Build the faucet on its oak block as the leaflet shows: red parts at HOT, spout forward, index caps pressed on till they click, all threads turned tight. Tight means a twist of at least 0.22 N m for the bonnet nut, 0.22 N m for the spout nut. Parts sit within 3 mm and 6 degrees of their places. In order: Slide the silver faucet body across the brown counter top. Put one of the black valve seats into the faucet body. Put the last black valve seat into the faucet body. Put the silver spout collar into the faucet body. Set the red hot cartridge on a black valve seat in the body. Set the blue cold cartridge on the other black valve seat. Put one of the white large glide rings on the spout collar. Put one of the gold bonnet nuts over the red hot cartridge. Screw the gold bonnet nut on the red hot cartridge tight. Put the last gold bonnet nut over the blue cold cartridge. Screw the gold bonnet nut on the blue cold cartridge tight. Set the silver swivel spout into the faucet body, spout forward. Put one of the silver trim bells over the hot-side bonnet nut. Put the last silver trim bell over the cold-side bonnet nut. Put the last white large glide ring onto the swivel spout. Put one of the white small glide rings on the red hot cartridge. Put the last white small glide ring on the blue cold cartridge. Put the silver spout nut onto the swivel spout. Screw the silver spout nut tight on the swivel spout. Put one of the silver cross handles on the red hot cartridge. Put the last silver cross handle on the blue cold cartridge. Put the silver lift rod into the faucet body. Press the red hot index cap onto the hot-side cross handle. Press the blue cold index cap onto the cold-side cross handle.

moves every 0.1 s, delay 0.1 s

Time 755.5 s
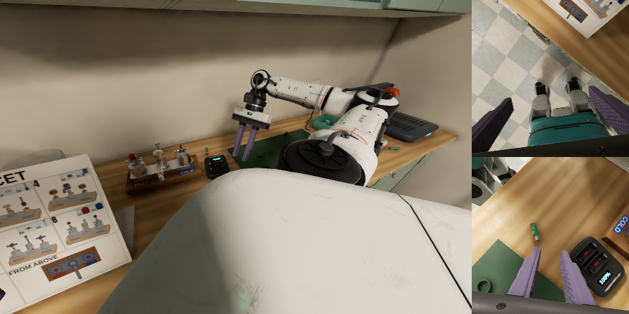C539 R511601362472588462419500558033e584545334 L443550240500600500532500595128e423499169 E429539

R559511502499500500500
R559512502498500500500e517494476
R559511503e512488481
R559511503499500500500e509479483
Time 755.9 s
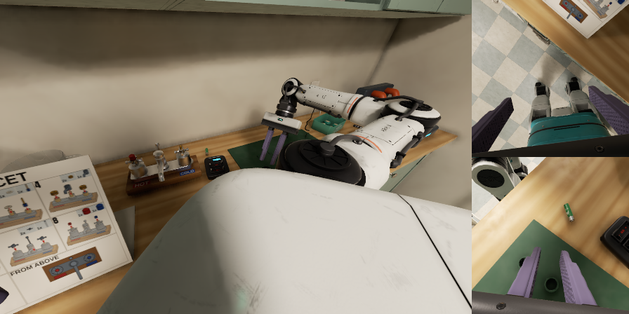C539 R534606363471587460419500558033e591546325 L443551240500600500532500595128e423500169 E429539

R559511503499501500500e506480487
R559510503e502484494
R555511503500500500500e501492497
R549512502500500500500e498493503
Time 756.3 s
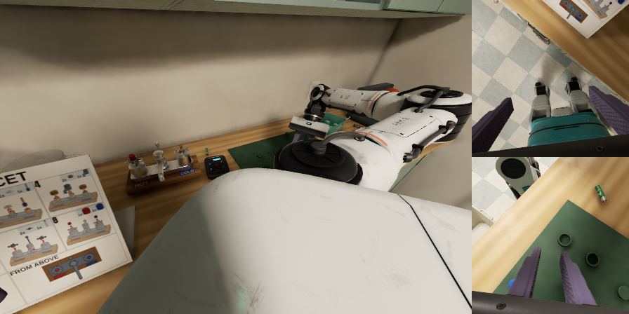C539 R563611364470586459419500559033e593537319 L443550240500600500532500595128e423500169 E429539

R534514501e497497507
R519515501
R507510501500500499500
hold
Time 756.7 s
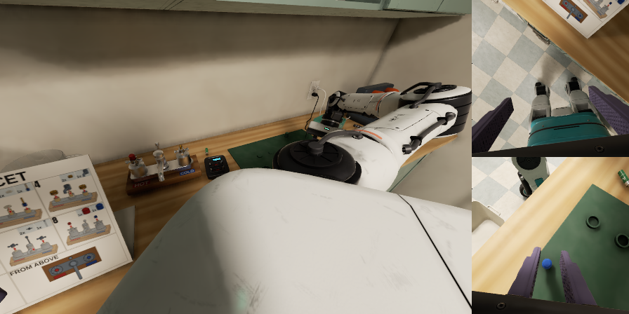C539 R576617365469586459420500559033e593538321 L443550240500600500532500595128e423500169 E429539

hold
hold
R500508501
R501515501
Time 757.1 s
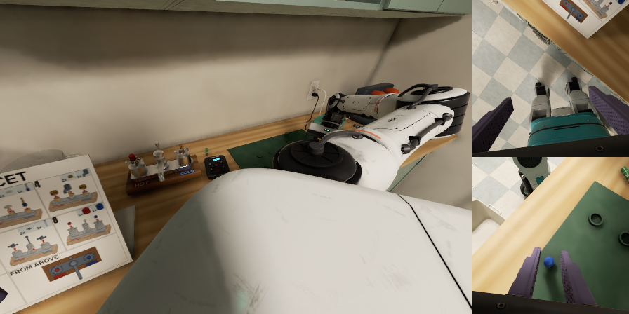C539 R576618365470586459420500560033e592538321 L443551240500600500532500595128e423500169 E429539

R500516500500499500500
R500512500
R500506500
R500502500
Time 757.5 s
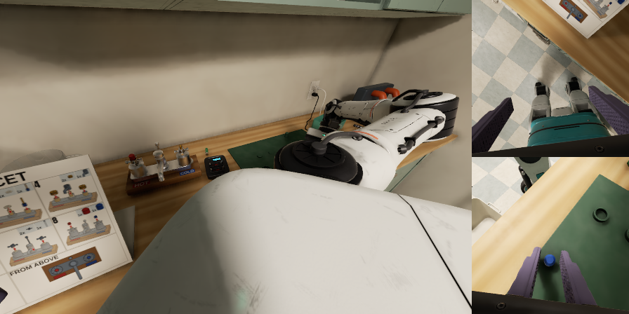C539 R576624365470586458419500559033e592541322 L443551240500600500532500595128e423500169 E429539

hold
R500500500500500500467
hold
hold
hold
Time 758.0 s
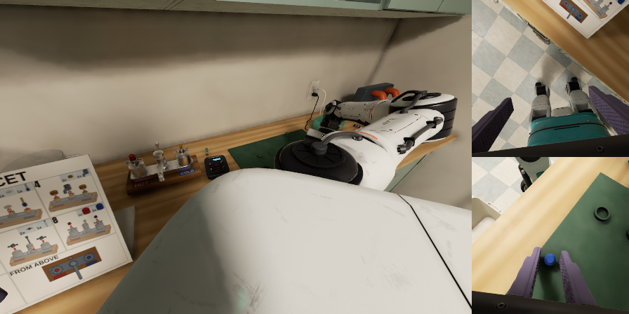C539 R576624365470586458419500559033e592541322 L443551240500600500532500595128e423500169 E429539

hold
hold
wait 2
R494491500
R485482501500499500500
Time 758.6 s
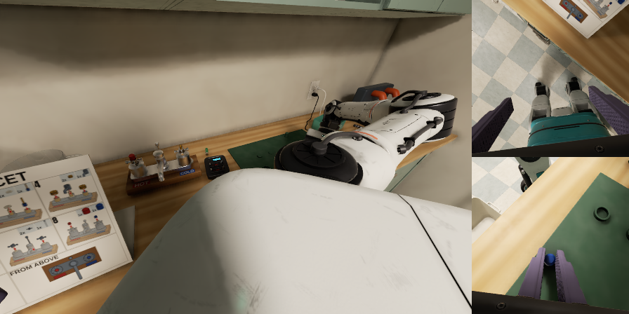C539 R576623365470586458419500559018e592541322 L443550240500600500532500595128e423500169 E429539

R469480502500497500500
R454483503500496500500
R446485504500495500500
R444486504500495500500e490497515
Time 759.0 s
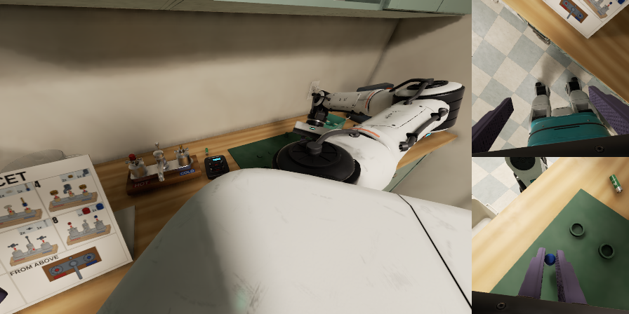C539 R560615366473586457416501555018e591536323 L443551240500600500532500595128e423500169 E429539

R443486503500495501500e489500516
R442485503500495501500e486500519
R442485504500495501500e482502523
R443486504500495501500
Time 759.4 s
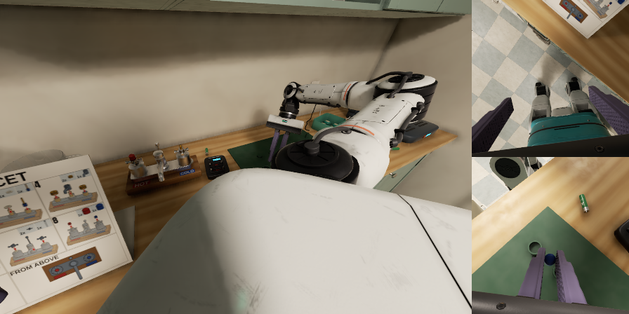C539 R535609368477587456412501548018e585535331 L443551240500600500532500595128e423500169 E429539

R443486503500495500500
R443486503500495500500
R443486504500495501500
R443486504500495501500
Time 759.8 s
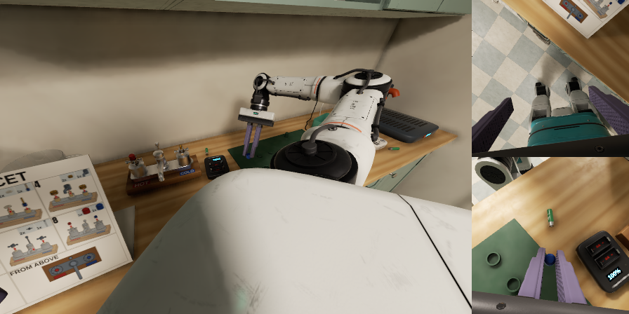C539 R507602369481586453408501539018e570537346 L443551240500600500532500595128e423500169 E429539

R443486504500495500500
R443486503500495500500
R443486504501496501500
R443486504501496501500
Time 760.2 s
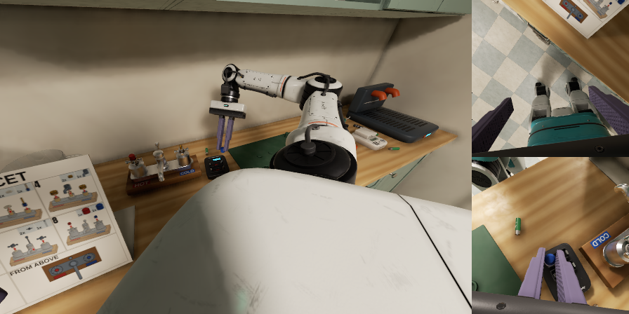C539 R485596371484586452406501533018e556541355 L443551240500600500532500595128e423500169 E429539

R443485503500495501500
R443486503500495500500
R446488504500495500500e438502504
R452490503500495501500
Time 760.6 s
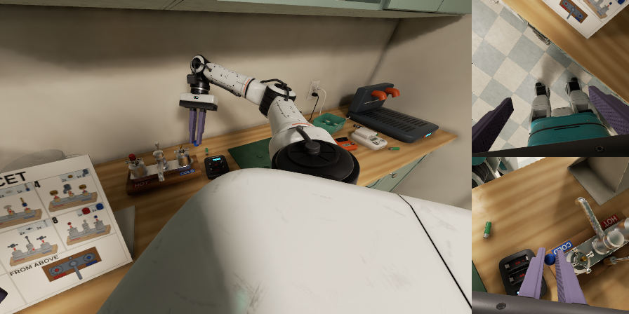C539 R457589372488586450403501525018e523547361 L443550240500600500532500595128e423500169 E429539

R466498503
R480507502501499500500
R492507502
R498503501
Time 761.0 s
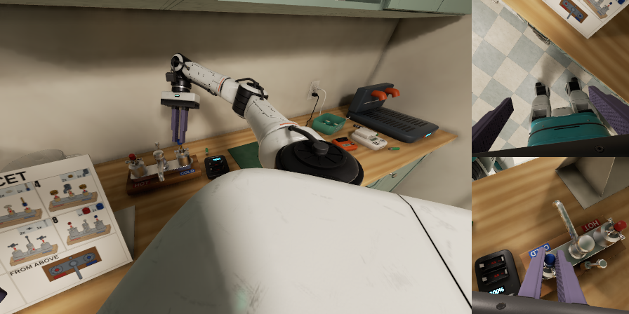C539 R446590373490586450402501522018e511546360 L443550240500600500532500595128e423500169 E429539

hold
hold
R501506500500500501500
R501510500
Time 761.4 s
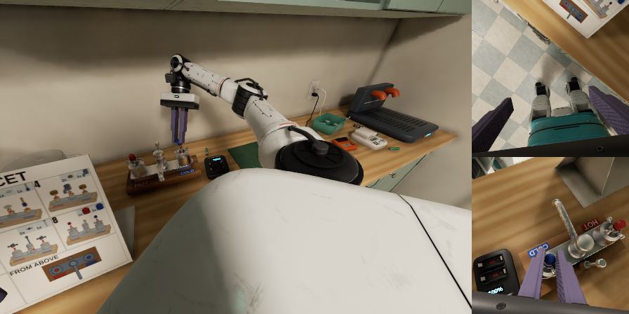C539 R446591373489586450402500522018e511547360 L443550240500600500532500595128e423500169 E429539

R501507500
hold
hold
R501498500
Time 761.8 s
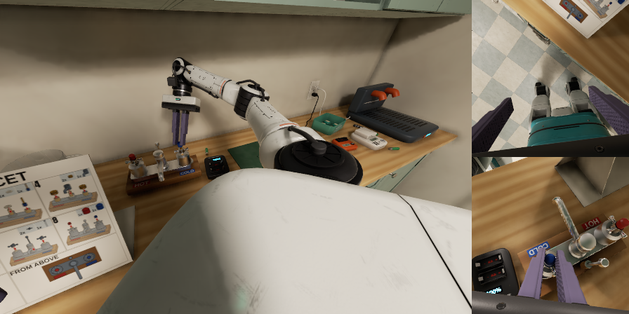C539 R446592373488586450402499522018e512547360 L443550240500600500532500595128e423500169 E429539

R501494500
R501493500
hold
hold
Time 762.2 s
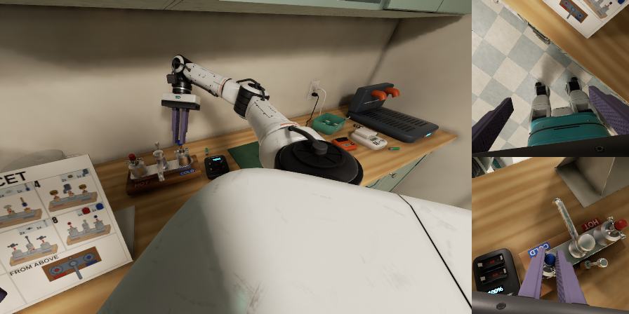C539 R447590373488586450402500522018e512547360 L443550240500600500532500595128e423500169 E429539

hold
R499501500
R499502499
R499502499
hold
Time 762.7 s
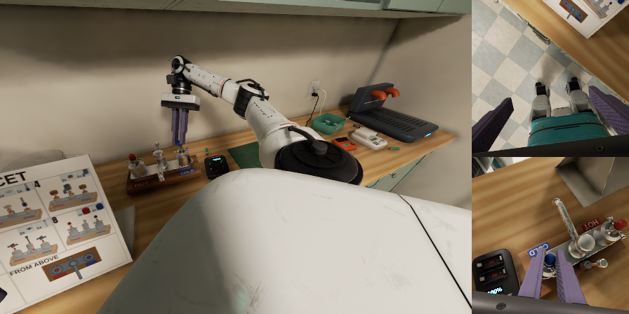C539 R446591373489586450402500522018e511547360 L443550240500600500532500595128e423500169 E429539

hold
R500504501499500499500
R500506501
R500505500
hold
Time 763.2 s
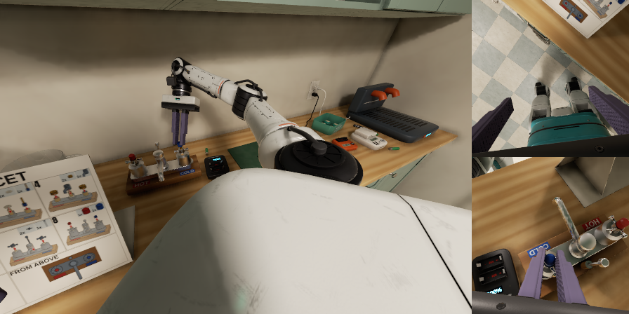C539 R446593373489585449402501522018e510547360 L443550240500600500532500595128e423500169 E429539

hold
hold
R500504500
R500507500
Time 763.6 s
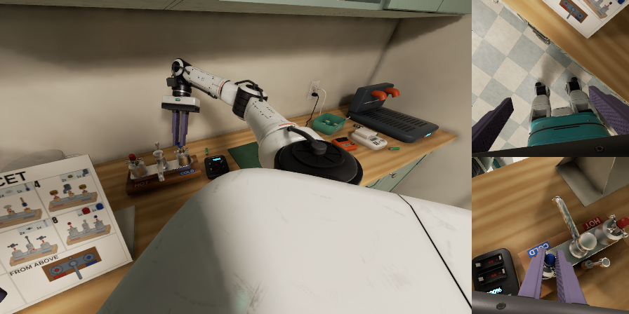C539 R446593373489586449402501522018e511547360 L443550240500600500532500595128e423500169 E429539

hold
hold
hold
R500503500
R500506500
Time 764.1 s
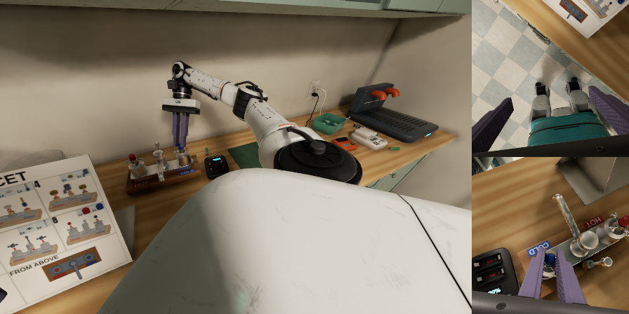C539 R446595373489586449402501522018e511548360 L443550240500600500532500595128e423500169 E429539

R500509500
R500511500
hold
hold
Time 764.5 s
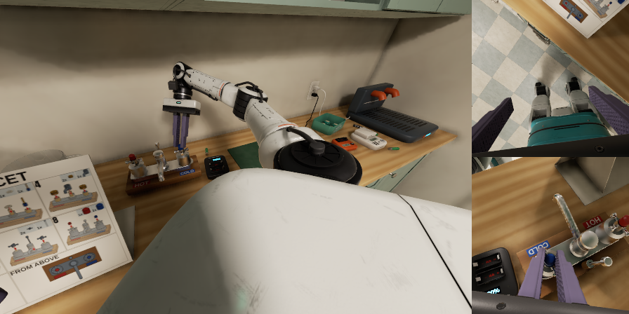C539 R446595374488585449402500522018e511548360 L443551240500600500532500595128e423500170 E429539

hold
R500504500
R500498500
R500497499
hold
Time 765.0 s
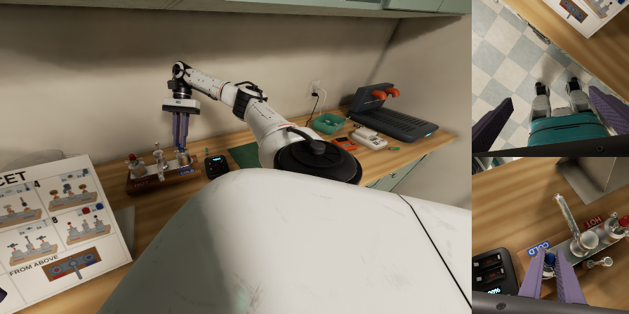C539 R446595373489586449402501522018e511548360 L443550240500600500532500595128e423500169 E429539

hold
hold
R500497499500500500511
hold
hold
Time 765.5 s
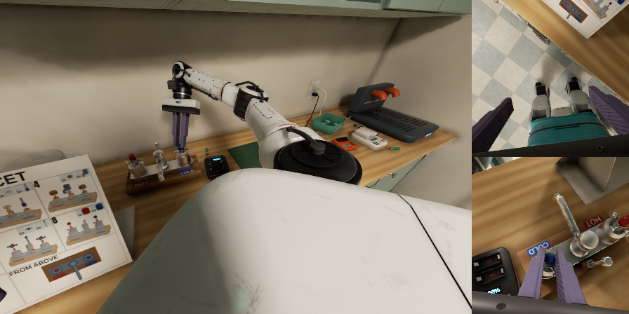C539 R446595373489586450402500522018e511548360 L443550240500600500532500595128e423500169 E429539

hold
hold
hold
R500499501
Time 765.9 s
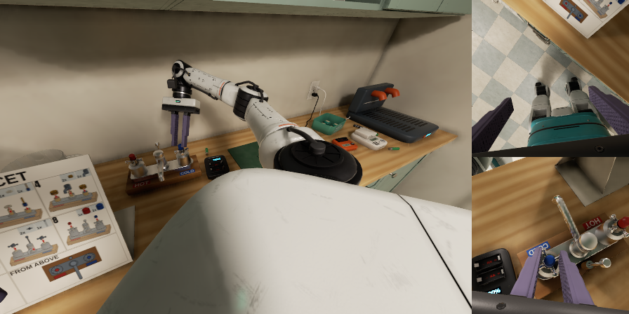C539 R446594373489586450402500522029e511548360 L443550240500600500532500595128e423500169 E429539

R501490501
R501480501500501500500
R506474506499505501500
R511472512497510503531
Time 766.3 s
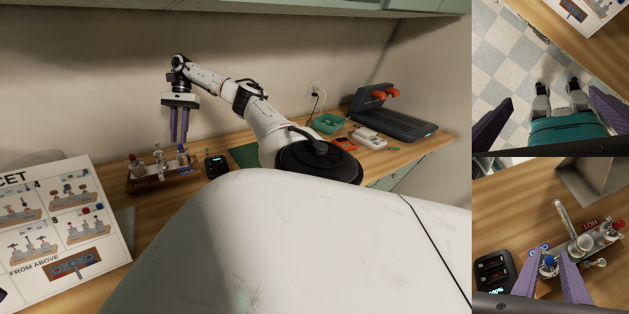C539 R447588374488585450403500524029e510546360 L443550240500600500532500595128e423500169 E429539

R515477517495515504500
R517485520494517504500
R517490520493517504500
R517493520492516504500
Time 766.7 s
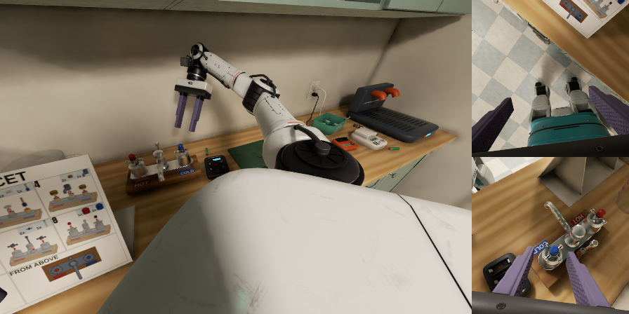C539 R454579382469579448412497548060e521544361 L443550240500600500532500595128e423500169 E429539

R516496519492515504500
R514498516492513503500
R510503512494509502500
R506508508497505501500
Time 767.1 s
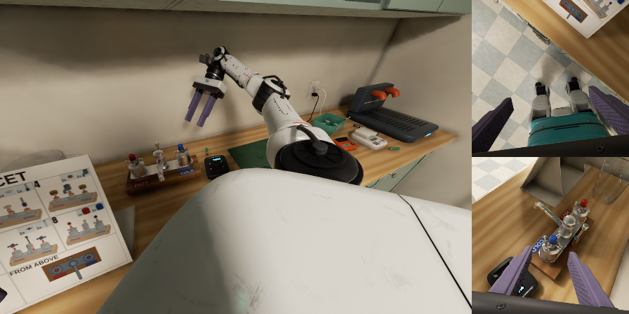C539 R460578389455572446423500564060e526545361 L443550240500600500532500595128e423500169 E429539

R503506503499503501500
R501502501499501500500
R501500500
hold
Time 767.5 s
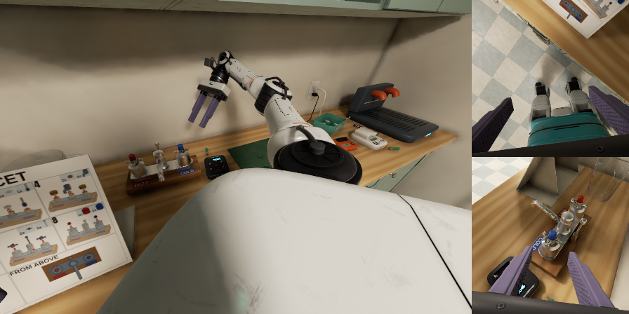C539 R461580390453570446425501566060e527546361 L443550240500600500532500595128e423500169 E429539

hold
hold
hold
hold
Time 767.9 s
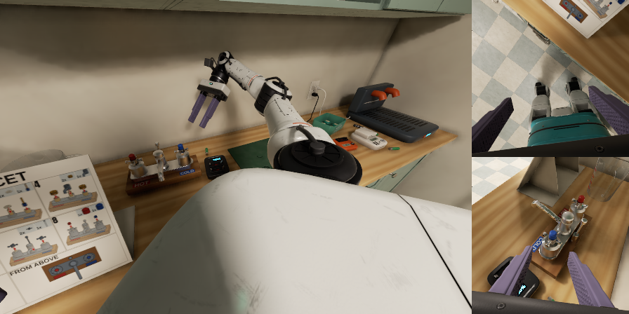C539 R461580390454570446425501566060e527546361 L443550240500600500532500595128e423500169 E429539

hold
hold
hold
hold
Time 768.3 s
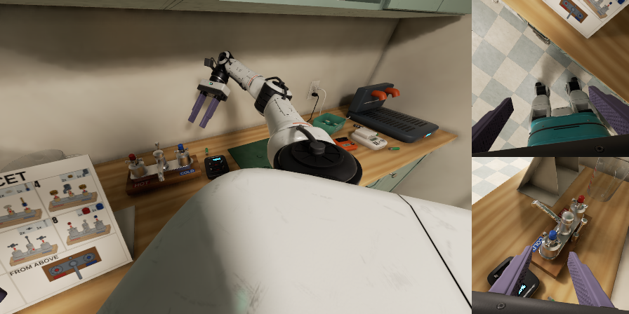C539 R461580390454570446425501566060e527546361 L443550240500600500532500595128e423500169 E429539

done
